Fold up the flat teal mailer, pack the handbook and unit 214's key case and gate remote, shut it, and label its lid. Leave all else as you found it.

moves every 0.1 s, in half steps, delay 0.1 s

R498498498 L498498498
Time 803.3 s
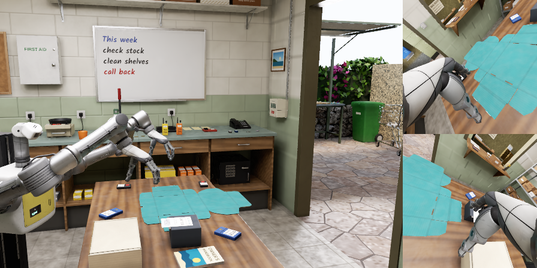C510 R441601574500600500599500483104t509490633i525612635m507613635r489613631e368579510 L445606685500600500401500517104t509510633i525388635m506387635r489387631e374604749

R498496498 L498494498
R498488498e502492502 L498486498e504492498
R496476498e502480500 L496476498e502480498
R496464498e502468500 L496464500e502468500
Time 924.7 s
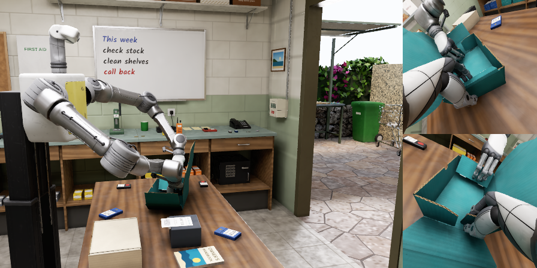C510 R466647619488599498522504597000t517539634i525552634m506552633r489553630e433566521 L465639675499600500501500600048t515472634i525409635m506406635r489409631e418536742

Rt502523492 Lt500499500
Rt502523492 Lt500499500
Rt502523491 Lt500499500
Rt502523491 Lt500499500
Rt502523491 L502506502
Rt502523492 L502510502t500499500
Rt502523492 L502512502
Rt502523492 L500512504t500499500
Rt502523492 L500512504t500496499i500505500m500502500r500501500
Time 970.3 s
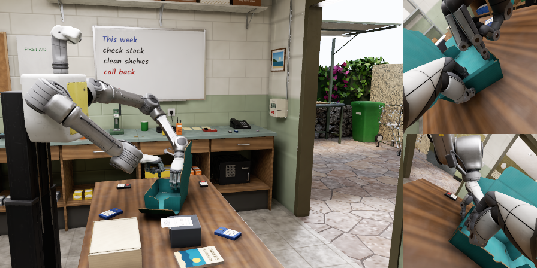C510 R445628671531594512594468508000t523548587i519551634m507547580r489543571e425579576 L465642672500600500510500599009t518455631i525430635m506429635r489429631e421538740

R498502498 Lt495478490
R498500498 Lt495478490m500507497
Ri500502501 Lt495478490
R498502498 Lt495478490
R498508498i499502501 Lt494478490
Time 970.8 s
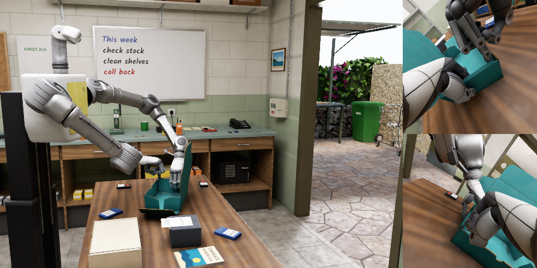C510 R445629671531594513594468508000t522547587i519550634m507547580r489543571e424580576 L465642672500600500510500599009t518455631i525430635m506429635r489430631e421538740

R498514498i499503501 Lt494478490r500505498
R500518498 Lt494477490i498519493m500508497r500505498
R500524498 Lt494478490m500506498
R502528498 Lt494478490
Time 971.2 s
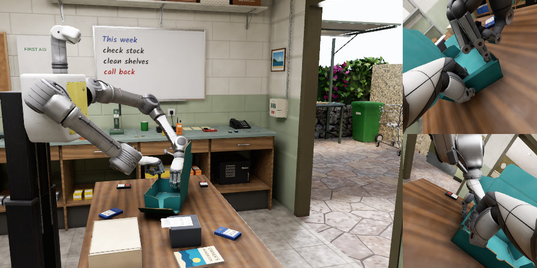C510 R445629671532594514594467507000t522547587i519551634m507547580r489543571e424581576 L465642672500600500510500600005t518454631i524433634m506432634r489432630e420538740

R502532498 Lt494478490m500505498
R504532496 Lt493478490
R504532496 Lt493478489
R504534498 Lt493477489
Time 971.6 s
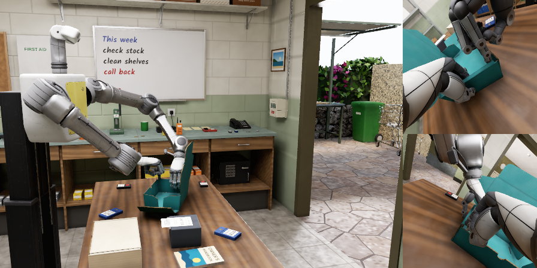C510 R445630671533593514594466507000t522547587i518552635m507547580r489543571e423581576 L465642672500600500510500600004t518454631i524434634m507432634r489432630e421539740

R504534498 Lt493478489
Lt493478489
Lt493478489
Lt493478489
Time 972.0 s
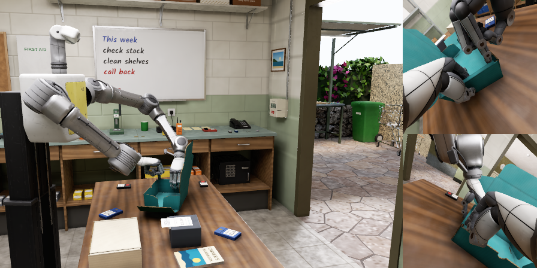C510 R444630671533593515594466507000t522547587i518552635m507547580r489543571e423581576 L465642672500600500510500600004t518454631i524434634m507432634r489432630e421539739

Lt492478490
R504534496 Lt492478490
R504534496 Lt492478490
R504536496 Lt492478489
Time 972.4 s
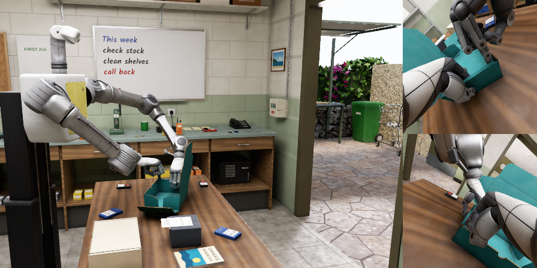C510 R445630671533593515594466507000t522547587i518552635m507547580r489543571e423581576 L465642672500600500510500600004t518454631i524434634m507432634r489432630e421539739

Lt492478489
Lt492478489
R504520494 Lt495486495i499510497m500503499r500502499
R504488484i500500499 Lt499498500i500502500m500501500r500501500
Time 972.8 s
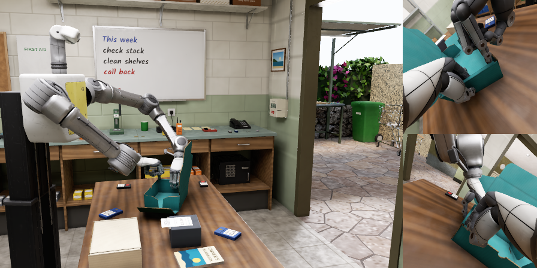C510 R444631671533593515594466507000t522547587i518553635m507547580r489543571e423582576 L465642672500600500510500600004t518454631i524434634m507432634r489432630e421539739

R500462466i500499500e522488472 Lt500501500i500499500m500499500r500499500
R491452436e525488448
R483462410i500497499e521494426 Lt500501500m500499500r500499500
R481472400498502500500i500499500e515498418 Lt500501500i500499500m500499500r500499500
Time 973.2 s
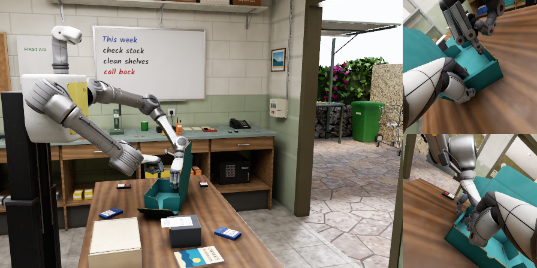C510 R445625664531594513594468508000t522547587i518552635m507547580r489543571e426580570 L466642672500600500510500599008t518455632i524432635m507431634r489431630e421538740

R483476400e511498418 Lt499504500i500496500m500496500r500496500
R483476402e507496418 Lt497515501i500490500m500491501r500491501
R485480418500502500500e505494430 Lt497520502i500488501m500488501r500488501
R492488454 Lt497520502i500487501m500487501r500487501
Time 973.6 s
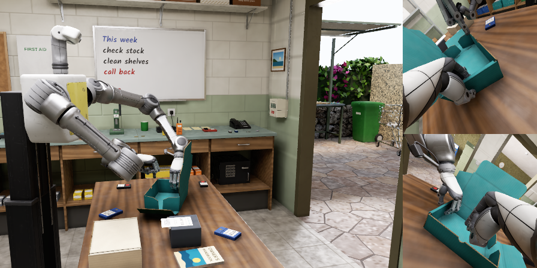C510 R441620644531594513594468507000t522547587i519552634m507547580r489543571e429580552 L465642672500600500510500600018t517461632i524427635m507427634r489426630e420538740

R496496484 Lt497516501i500488501m500488501r500488500
Lt498513500i500488500m500488500r499488500
Lt498512500i500488500m500488500r499488500
Lt498512500i500489500m499489500r500489500
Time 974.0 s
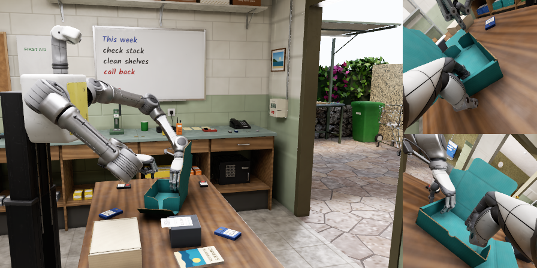C510 R441618638531594513594468506000t522547587i519552634m507547580r489543571e429580547 L465642672500600500510500600056t513484634i524411636m507411636r489410631e420538740

Lt498510500i500492500m499492500r500492500
Lt499506500i500496500r500496500
Ri500501500 Li500500499m500499500r500499500
Rt499501510i499511503m500500506r500500501 Li500502500m500502500r500502500
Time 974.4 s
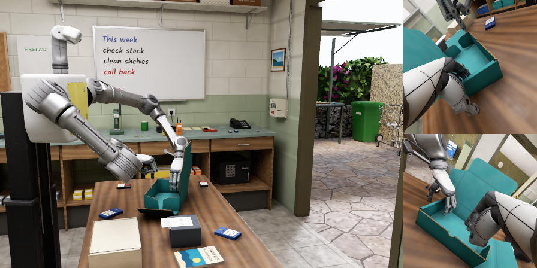C510 R441618638531594513594468506000t522547587i519552634m507547580r489543571e429580547 L465642672500600500510500600080t511496634i525400636m506399635r489399631e420538740

Rt496492532i500531505m499502524r499499517
Rt490466546i503545503m498526546r498515545
Rt488448536i505541499m499551546r498547557
Rt491454516i506533496m501561529r499563540
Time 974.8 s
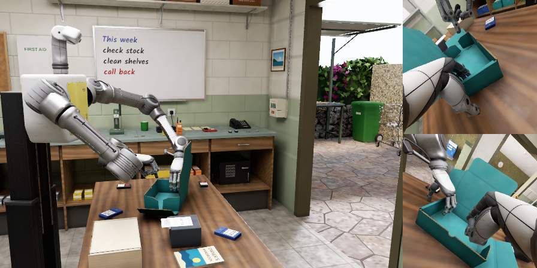C510 R441618638531594513594468506009t518539619i519579639m506551607r489542592e429580547 L465642672500600500510500600079t511497634i525402636m506401635r489401631e420538740

Rt495472500i504519496r501554515
Rt498489497m501520500
Rr501512499
R500500492500502502500t500499500i500499500m500498500r500499499
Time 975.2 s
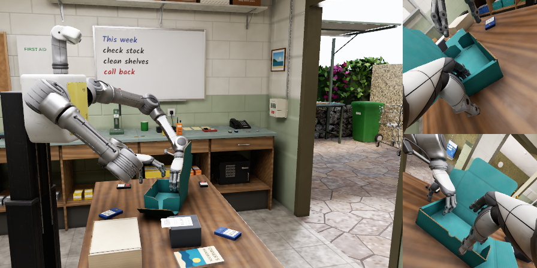C510 R441618638531594513594468506103t509492634i524611635m506611636r488609632e429580547 L465642672500600500510500600079t511497634i525402636m506401635r489401631e420538740

R514500468498512510500t501504500i500495500m500493500r500494499 L498502492502496500500
R527500446496520518500t501508501i500492500m500490500r500490499 L498506488502492500500
R535498434494524522500t502510500i501491500m500489500r500490500e498494456 L498508484502490500500
R535498432494524522500t502510500m500495500r500495500e500490458 L496508484502490500500
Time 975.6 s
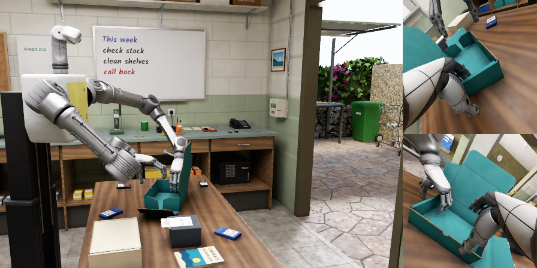C510 R444619632526596509597474500095t510495634i524606635m506606635r489605631e428580543 L465643671500600501507499600079t511497634i525402636m506401635r489401631e421539739

R535498432494524522500t501504500i500494500m500495500r500495500e498492458 L496506486502492498500
R533502434494524522500t501504500i500495500m500496500e496496460 L496506486502492498500
R529504434496524522500t500510501i499494501e494496462 L498506486504490500500
R523512432496522518500t500502500i500499500m500499500e492498460 L498508486504492500500
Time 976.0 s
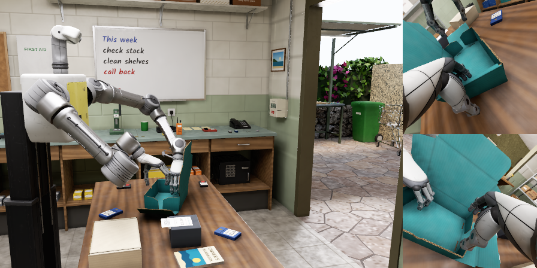C510 R451619618510599502598491483079t511503634i525598635m506598635r489597631e428579534 L465645668500600502501498600079t511497634i525402636m506401635r489401631e422539738

R513532428496514510500i500499500m500499500e481500446 L498512492
R501544432i500501499e475502440 L498516496
R496530456t500499500 L498518498
R496510484500500500500 L496520500
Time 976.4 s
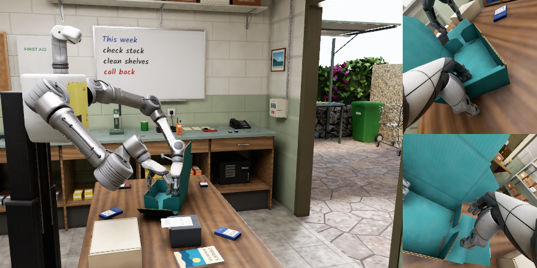C510 R454625604501600499596499473074t511506634i525596635m506596635r489597631e424579523 L465647667500600503497497600079t511497634i525402636m507402635r489401631e423540737

L496522502
Li501498500m500498501
Lm500497501
R500500498 Li501498500
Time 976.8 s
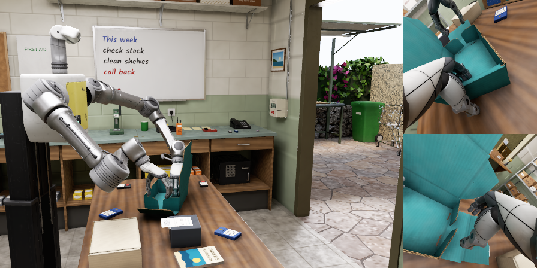C510 R454627602501600499596499473074t511506634i525596635m506596635r489597631e423579521 L465647667500600501497499600078t511497634i525403636m506403635r489401631e421542737

Li500497499
hold
Lm500496502
Li500497500
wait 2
R502520498 Li500496501m499495503
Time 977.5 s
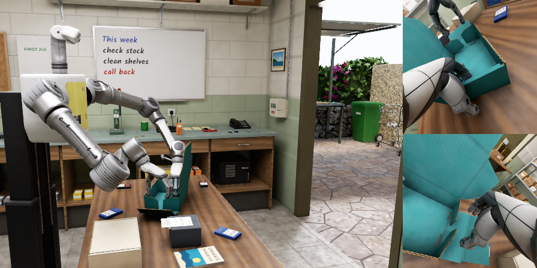C510 R454627602501600499596499473074t511506634i525596635m506596635r489597631e423579521 L465647667501600500497500600078t511497634i525402635m507403634r489401631e421543738

R502540498
R500548498
R500544500 Lm499495502
R502530512e500506514 Lm499494502
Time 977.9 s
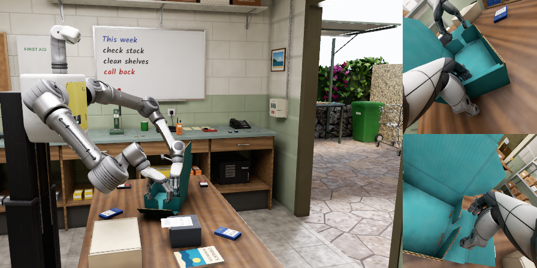C510 R454633602501600499596499473074t511506634i525596635m506596635r489597631e421581521 L465647667501600500497500600078t511497634i525402636m507402635r489401631e421543738

R504514524
R504504532 Li500495499
R504502532
R502500518
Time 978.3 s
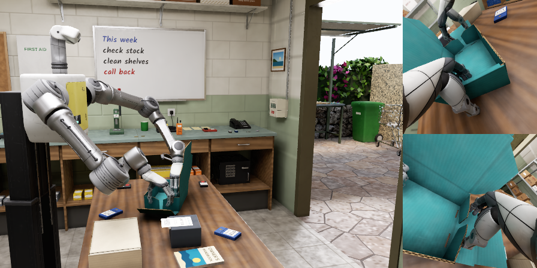C510 R454638607501600499596499473074t511506634i525596635m506596635r489597631e421583526 L465647667501600500497500600079t511497634i525402636m507402635r489401631e421543738

R500498506 L496518500508498502500i500501500m499493502
Ri501500501 L496518500i500503500
Rt500499500 Li500503500m499492502
R500500500t500498500i500501500m500502500r500501500 Li500502500
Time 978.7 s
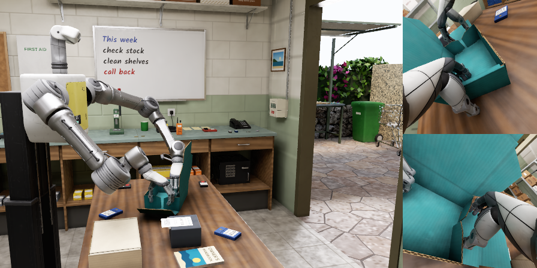C510 R455638609501600499596499473074t511506634i525596635m506596635r489597631e422583528 L465647667501600500496500600080t511497634i525399635m507403635r489401631e421543738

R502500506t499495500i500505500m500505500r500505500 Lm499491503
R502500514t499491499i500510499m500508500r500508500 Li500502501
R502500520500498500500t498487499i500514499m500510500r500510500 Lm499490503
R502500520t498485498i500514498m500511500r500511500 Li500502500
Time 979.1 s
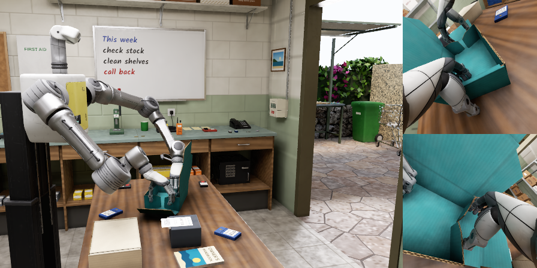C510 R455638611501600499596499473083t511502634i525601636m506601635r489601631e422584530 L465647667501600500496500600079t511497634i525400635m507403635r489401631e421543738

R502500520t498486497i500509499m500509500
R502500520t499490496i500507498r500505500e510496520 Li500502500m499489503
R502498522t499493497i501504499 Lm499489502
R504498524i501501499 Li500499500
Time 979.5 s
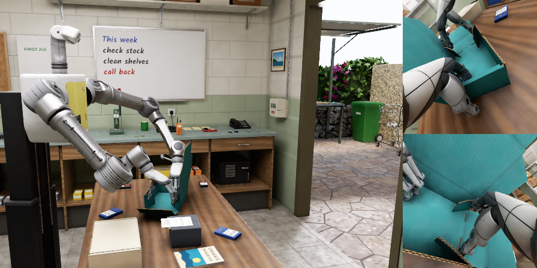C510 R456638615501600499597499474104t508488632i524614634m506612635r488612631e423584534 L465647667501600500496500600078t511497634i525402635m507403635r489401631e421543738

R504498524t500499499i502499500 Lm498488502
R502500524500498500500t500502500i502499500
R502500522t500503501i502502499
R502500522t501505502 Lm498488502
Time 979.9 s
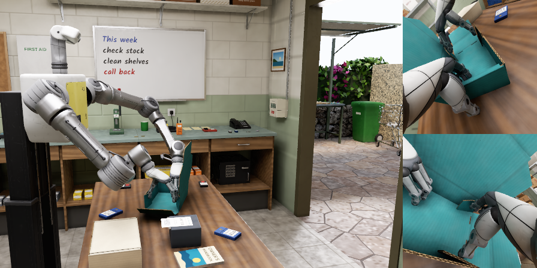C510 R456638620501600499597499474104t509487631i524610636m506613635r488613631e424584539 L465647667501600500496500600079t511497634i525401635m507402635r489401631e421543738

R504500522t501506502i501505498
R504500522t501506502i500504499
R502500514 Lm499487502
R500498498t500501500
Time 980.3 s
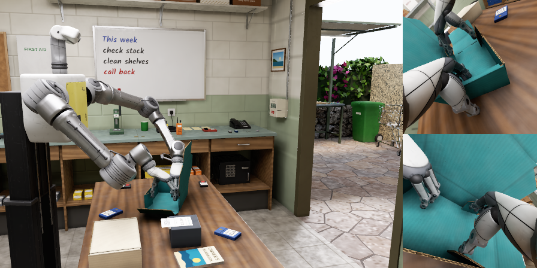C510 R457638625501600499597499475101t509494633i525610636m506612636r488613631e424584544 L465647667501600500496500600079t511497634i525401635m506402635r489401631e421543738

R496494468t500499500m501501500e504494468
R491490440e499490442
R491480430i499501500e497488434
R491468436e497486440
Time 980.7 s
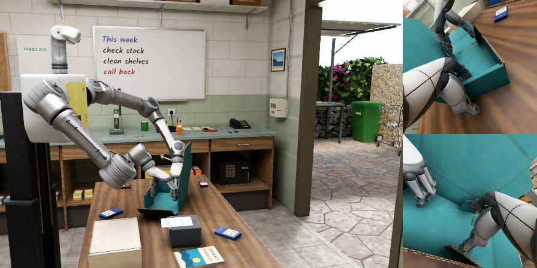C510 R456637620501600499597499475101t510495634i525612635m507613636r488613631e424583538 L465647667501600500496500600079t511497634i525401635m507402635r489401631e421543738

R493442450e505480452 Lm498487502
R496424462t500498500e514474464 Lm498486502
R498442478t499496500
Rt499496499
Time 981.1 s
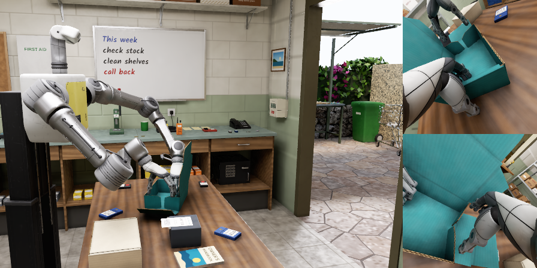C510 R455626609501600500597499475103t509494634i524613635m507613636r488613631e425579527 L465647667501600500496500600079t511497634i525401635m506402635r489401631e421543738

R500496498 Lm498486502
hold
hold
Lm498485502
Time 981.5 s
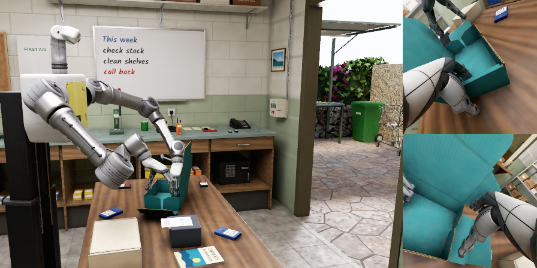C510 R455623608501600499597499475104t509490633i524613635m507613636r488613631e426579527 L465647667501600500496500600079t511497634i525401635m506402635r489401631e421543738

hold
R500498494502490498500t500503501i500495501m500496500r500496500
R498496484504476496500t501507501i500491501m500493500r500493500
R498496474504466496500t501510501i501489500m500490500r500490500
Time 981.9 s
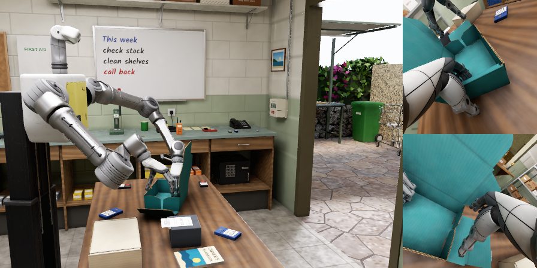C510 R455623608502600500598498480103t509491633i524609635m507611635r488611631e426578526 L465647667501600500496500600079t511497634i525401635m506401635r489401631e421543738

R496496470504462496500t501509501i501489500m500489500r500490500
R496496472504460496500t501506500i500490500m500489500r500489500e495460430
R496496474504460496500i500490500m500489500r500489500e493456432
R498496474504462494500t498488498i500490500m500489500r500489500e489456432 Lm499484501
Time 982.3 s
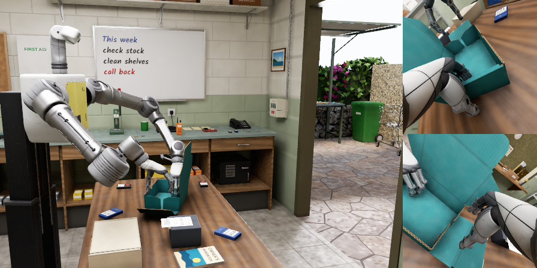C510 R454622603505600503600495507078t511502635i525595636m507597635r489597631e425571512 L465647667501600500496500600079t511497634i525401635m506402635r489401631e421543738

R496496474506462494500i500489500m500489500r500489500e485456434
R496496472506462496500i500489500m500489500r500489500
R498496472506462496500i500490500m500489500r500489500
R498498472504462496500i500495500m500495500r500495500
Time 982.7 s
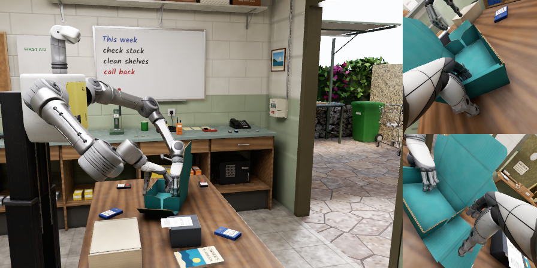C510 R453621598507599507594490534076t509491633i525582636m507583636r489583631e423562499 L465647667501600500496500600079t511497634i525401635m507401635r489401631e421543738

R498498472504460496500i500497500m500495500r500496500
R498498472506460496500t500512502i500495499m500498499r500498500
R500500472506462496500t500503501i500499500m500498500r500499500e482454456
R500502474506462496500t501504500r500499500e486456464
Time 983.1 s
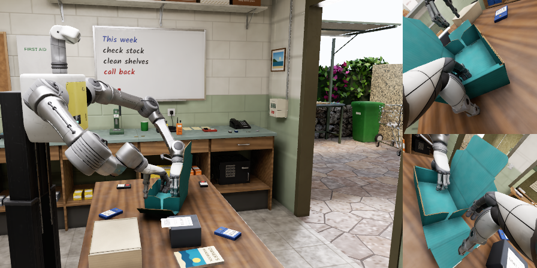C510 R453621592508599512580486559064t510496635i525575635m507577635r489578631e418554487 L465647667501600500496500600079t511497634i525401635m507401635r489401631e421543738

R500504474504462496500t501503499e486458466
R500506474504462496500t501508499e488462474 Lm498484501
R500506474504462494500t502509500
R502506474506462494500t502510500
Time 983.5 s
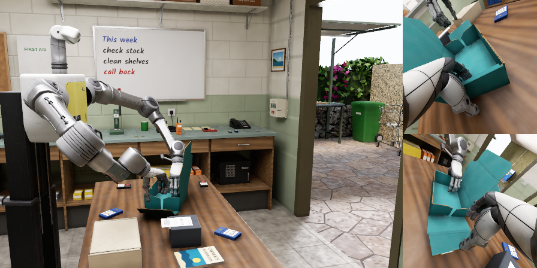C510 R453621588508598517560482578059t511502634i525577636m507577636r489577631e415545480 L465647667501600500496500600079t511497634i525401635m507401635r489401631e421543738

R502508474504460496500t502510500
R502508474504460496500t502511500
R502508474504462496500t502511500
R502508474504462496500t502511500
